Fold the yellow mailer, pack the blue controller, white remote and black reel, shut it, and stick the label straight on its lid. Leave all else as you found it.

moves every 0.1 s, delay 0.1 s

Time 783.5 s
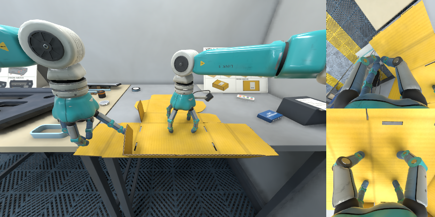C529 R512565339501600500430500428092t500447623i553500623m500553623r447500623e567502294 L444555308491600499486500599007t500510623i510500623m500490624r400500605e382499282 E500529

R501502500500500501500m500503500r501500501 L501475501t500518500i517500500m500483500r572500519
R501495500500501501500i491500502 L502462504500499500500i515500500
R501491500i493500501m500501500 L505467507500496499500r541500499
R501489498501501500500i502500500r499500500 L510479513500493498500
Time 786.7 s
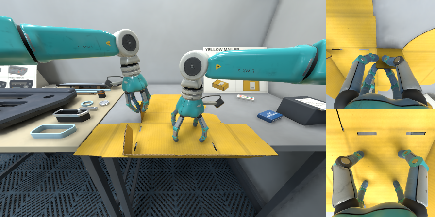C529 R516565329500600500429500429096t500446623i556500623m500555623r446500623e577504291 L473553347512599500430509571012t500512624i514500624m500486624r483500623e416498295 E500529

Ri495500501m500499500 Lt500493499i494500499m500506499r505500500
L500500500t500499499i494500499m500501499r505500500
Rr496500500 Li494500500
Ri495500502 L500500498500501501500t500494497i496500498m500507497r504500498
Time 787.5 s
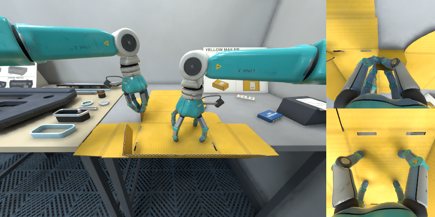C529 R516565328500600500429500429096t500446623i556500623m500555623r446500623e577504291 L473553345510599503431504572002t500506623i507500623m500491623r491500622e414498295 E500529

Rr495500500 L508504483503497507500t500475481r530500475
Ri493500502 L510506482503495508500r529500476
R502512500i492500502 L511509482502492508500
L511512483501490507500
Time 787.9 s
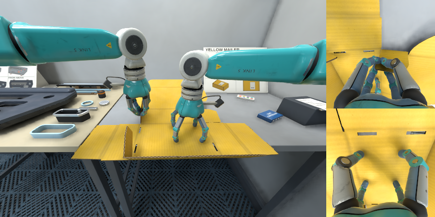C529 R516565328500600500430500428095t500446623i557500623m500555623r446500623e577504291 L474554339496599512427489567001t500506623i507500623m500491623r492500622e416498295 E500529

L512515484501487505500
Ri491500502r495500500 L512516487501485504500
L512518488501482502500t500474480m500534470r530500475
L513519491501480499500
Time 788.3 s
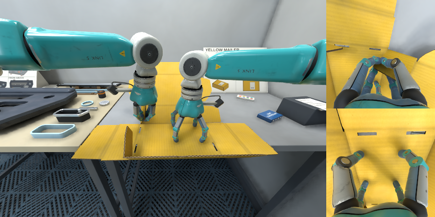C529 R516565328500600500430500428096t500446623i556500623m500555623r446500623e577504292 L478557335484597516416478549001t500506623i506500622m500492623r492500621e422501295 E500529

Ri490500502 L513520493502479495500
L513520496503478492500
L512519498503480490500
Ri490500502 L510518499502485490500
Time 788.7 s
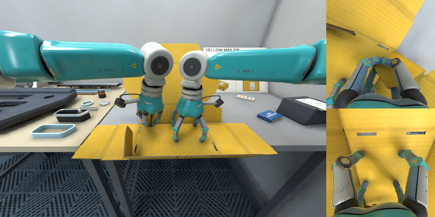C529 R516565329501600500430500429095t500446623i556500623m500555623r445500623e577504292 L481561333483597518405479522002t500507624i506500622m500492624r492500621e425504294 E500529

Ri489500502m500499501r495500501 L508516499500492493500
L506515499
Rt500499500 L505515499
Ri489500501 L505517499
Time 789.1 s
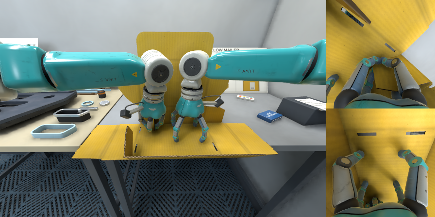C529 R516565329501600500430500429095t500446623i556500623m500555623r445500623e577505292 L483565334487597520401485505002t500507623i506500622m500492623r493500620e425508292 E500529

Rm500499500r496500500
hold
Ri489500501
hold
R501506501r497500500
R501486501 L504515499
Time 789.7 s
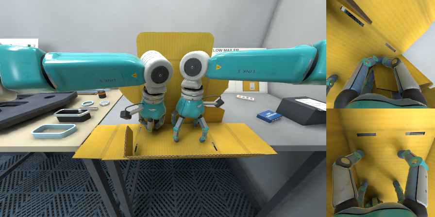C529 R516565329500600500430500429096t500445623i555500623m500554623r444500624e578505292 L483565334487597520401486505002t500507624i506500622m500492623r493500620e425508292 E500529

R501465501 L504513499
R505456501501498501500i502500500m500501500r502500500
R513463499500495500500i508500499r503500500
R523473497499491500500
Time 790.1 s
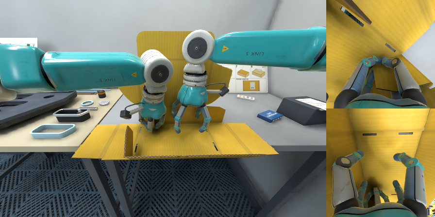C529 R517553328500600501430501428096t500445623i546500624m500554623r442500624e580499293 L483565333487597520401486506002t500507624i506500622m500492623r493500620e425508292 E500529

R533480495500486500500i506500499
R543485492500482500500
R549485491499480500500
R550485491499479500500
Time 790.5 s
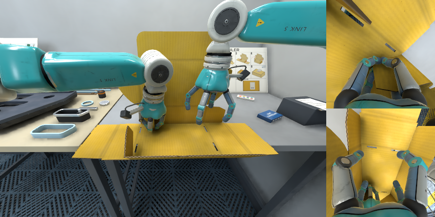C529 R533543324500600501449501414096t500445623i554500623m500555623r444500624e599492289 L483565333487597520401486505002t500507624i506500622m500492623r493500620e425508292 E500529

R544487492500481500500
R525493496500489500500
hold
R500500502 L503513499
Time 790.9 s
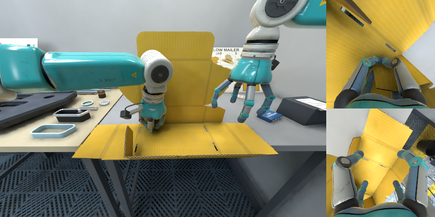C529 R547539321500600501469501405096t500445623i555500623m500555623r444500624e609489283 L483565333487597520401486505002t500507624i506500622m500492623r493500620e425508292 E500529

hold
hold
hold
R501502503
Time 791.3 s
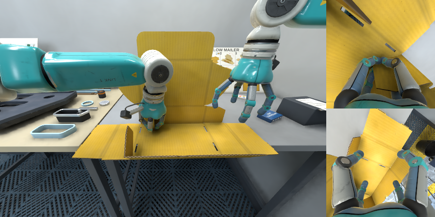C529 R547538321500600500468500405096t500445623i555500623m500555623r444500624e609489283 L483565333487597520401486506002t500507624i506500622m500492623r493500620e425508292 E500529

hold
R501502502
hold
hold
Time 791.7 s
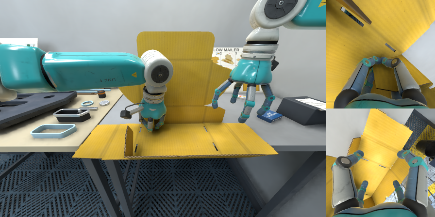C529 R547539322500600500468500405096t500445623i555500623m500555623r444500624e609489283 L483565333487597520401486506002t500507624i506500622m500492623r493500620e425508292 E500529

Rt500504500i497500500m500505500r494500500
Rt500510500i490500500m500506500r493500500
Rm500515496r485500496
Rt500506500m500515496r485500496
Rm500515495r485500495
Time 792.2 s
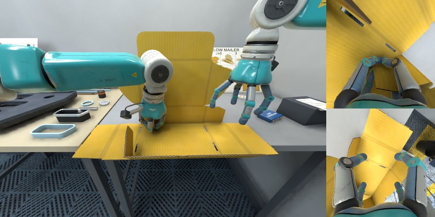C529 R547539321500600500468500405097t500454623i547500623m500564622r434500622e609489283 L483565333487597520401486506002t500507624i506500622m500492623r493500620e425508292 E500529

Rm500515494r486500494
Rm500513494r486500493
Rm500510495r488500494
Rm500508496r492500495
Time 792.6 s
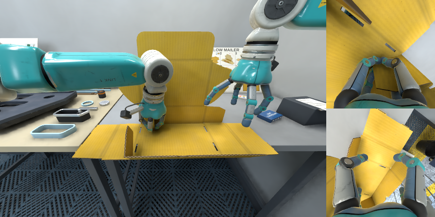C529 R547539321500600500468500405113t500455623i545500623m500582616r417500615e609489283 L483565333487597520401486506002t500507624i506500622m500492623r493500620e425508292 E500529

Rt500501500r493500496
Rt500502500m500505498r495500497
Rt500502499m500504498r496500498
R504501503499500499500t500502499m500504498r496500497
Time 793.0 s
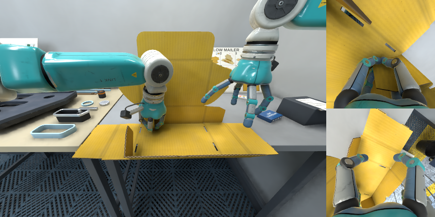C529 R547539321500600500468500405119t500457623i545500623m500589612r408500611e609489283 L483565333487597520401486506002t500507624i506500622m500492623r493500620e425508292 E500529

R524504510498497494500t500502499m500504497r496500497
R546507518497494489500m500504497r496500497
R552508521497494488500m500504497r496500497
R546507521497494489500r496500497
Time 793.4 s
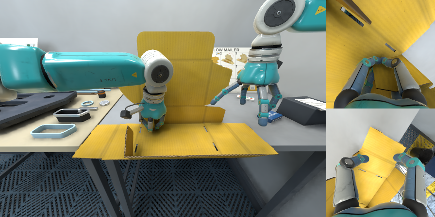C529 R563542327513599497474500403120t500458622i545500623m500592611r405500608e611486282 L483565333487597520401486506002t500507624i506500622m500492623r493500620e425508292 E500529

R530505524498495492500m500504497
R515504528499496496500m500504497
R505504534500496499500m500504497
R502505538500495500500m500504497
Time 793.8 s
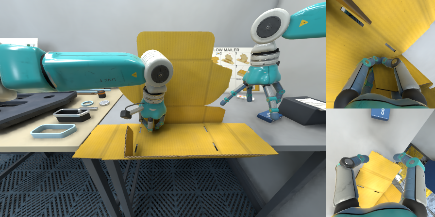C529 R572543336520598496480500402122t500459622i545500623m500594609r402500606e609486284 L483565333487597520401486506002t500507624i506500622m500492623r493500620e425508292 E500529

R500506530500496500500
R500510517501497499500
R500519508501498500500t500501500
R501527503500498500500m500501499
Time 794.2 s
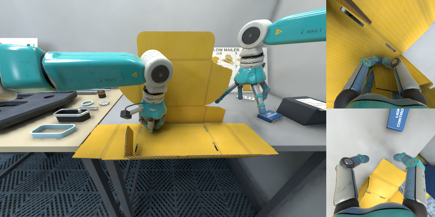C529 R572548347521598497486500401125t500459622i545500623m500597607r402500606e600488289 L483565333487597520401486506002t500507624i506500622m500492623r493500620e425508292 E500529

R501523499500498500500
R501514496
R501507488
R500504479
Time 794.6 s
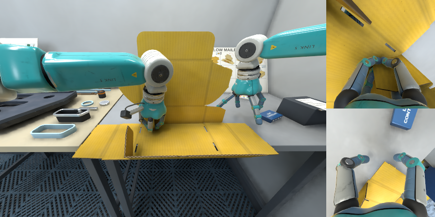C529 R572555344521598498488500401124t500459622i545500623m500597607r402500606e602491287 L483565333487597520401486506002t500507624i506500622m500492623r493500620e425508292 E500529

R497503474500500502500
R493503473500499504500
R488506475500499507500
R482508479500500510500r501500501
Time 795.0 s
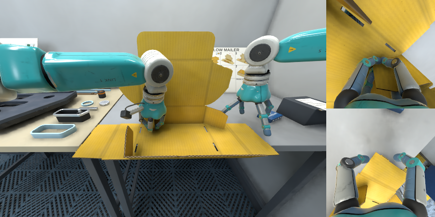C529 R570557334517599499488501401124t500459622i545500623m500597607r402500606e608492283 L483565333487597520401486506002t500507624i506500622m500492623r493500620e425508292 E500529

R474509484501503511500
R467508489501506510500
R464506495501511507500
R464504500500516504500
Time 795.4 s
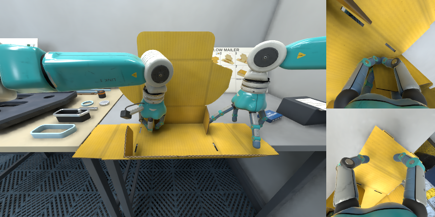C529 R557560327503600500481500402124t500459622i545500623m500597607r404500608e610496280 L483565333487597520401486506002t500507624i506500622m500492623r493500620e425508292 E500529

R471502507500516502500
R479501511500514501500r498500498
R489501510500508500500
R496501506
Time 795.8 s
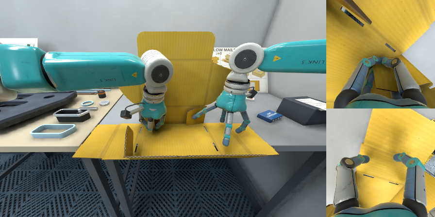C529 R546561330500600500460500408124t500459622i545500623m500597607r404500608e602500284 L483565333487597520401486506002t500507624i506500622m500492623r493500620e425508292 E500529

R500500505r498500498
R500500505r496500497
R500500506r495500496
Rr494500495
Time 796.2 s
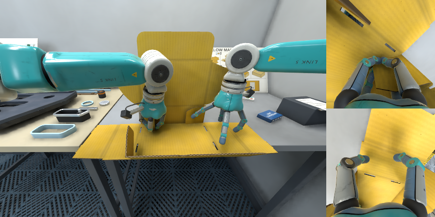C529 R545561331500600500461500408124t500459622i545500623m500597607r404500609e600500285 L483565333487597520401486505002t500507624i506500622m500492623r493500620e425508292 E500529

R503500501500499500500r495500495
R506499496500497500500r497500497
R511499492500495500500r500500499
R514499490500493500500r502500501
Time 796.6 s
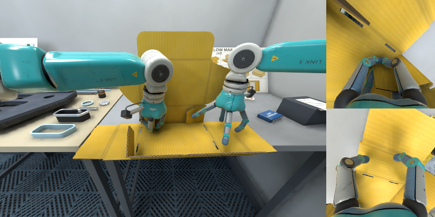C529 R547561330500600501464501407124t500459622i545500623m500597607r401500606e602500284 L483565333487597520401486505002t500507624i506500622m500492623r493500620e425508292 E500529

R518499493499490500500r503500502
R521499497499488500500
R523498501499488499500r498500498
R522498503500490497500r497500498
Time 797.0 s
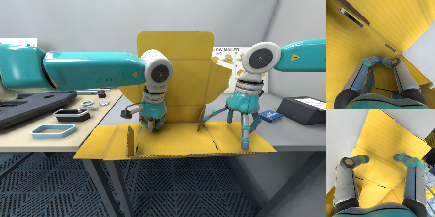C529 R556560327500600500480500402124t500459622i545500623m500597607r405500609e609497280 L483565333487597520401486505002t500507624i506500622m500492623r493500620e425508292 E500529

R520497505500493496500
R517496505499495496500r497500498
R516495504499498496500r499500499
R514496503499500496500
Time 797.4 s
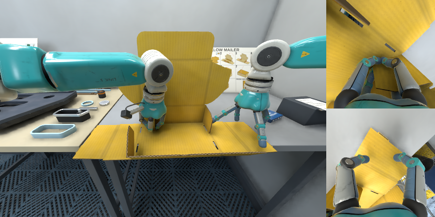C529 R563559328506600500488500401124t500459622i545500623m500597607r401500606e611495279 L483565333487597520401486505002t500507624i506500622m500492623r493500620e425508292 E500529

R509498502499500497500
hold
hold
hold
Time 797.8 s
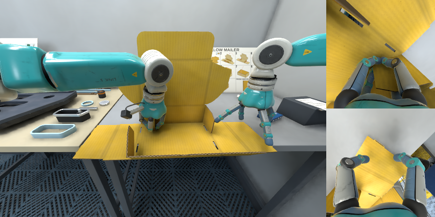C529 R566558328509600499488500401124t500459622i545500623m500597607r402500606e612494279 L483565333487597520401486505002t500507624i506500622m500492623r493500620e425508292 E500529

hold
hold
R500499501
hold
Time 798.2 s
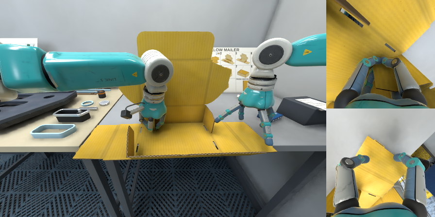C529 R566558328509600499488500401124t500459622i545500623m500597607r402500606e612494279 L483565333487597520401486505002t500507624i506500622m500492623r493500620e425508292 E500529

hold
R500500500
hold
R501497499
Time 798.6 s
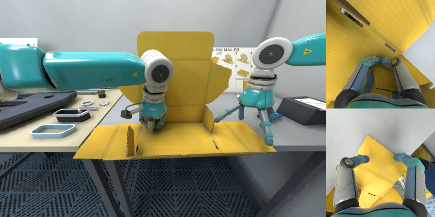C529 R566558328509600499488500401124t500459622i545500623m500597607r402500606e612494279 L483565333487597520401486505002t500507624i506500622m500492623r493500620e425508292 E500529

R508480489500500498500
R515464476500500496500
R515468465499499495500
R511482458499498496500
